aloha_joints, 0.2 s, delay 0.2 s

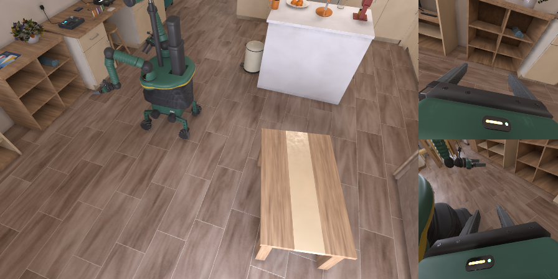R joints 28 23 -27 137 57 75 15, 328 -236 696, 35 74 -57, 91 -42 0, 45. L joints 18 57 -7 126 157 73 4, 577 321 571, 93 0 -38, 0 -100 0, 110. Torso joints 343. Base. Camera -1016 1843 2103, 19 -62 -76, -96 -30 0
[0.306, 1.003, -0.116, 2.192, 2.744, 1.269, 0.076, 1.00, 0.489, 0.403, -0.469, 2.394, 1.002, 1.308, 0.265, 0.41, 0.343, 0.000, 0.000, 0.000]

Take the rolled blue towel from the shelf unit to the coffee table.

[0.304, 1.003, -0.115, 2.191, 2.747, 1.267, 0.075, 1.00, 0.490, 0.408, -0.468, 2.390, 1.003, 1.310, 0.266, 0.41, 0.343, 0.030, -0.014, -0.003]
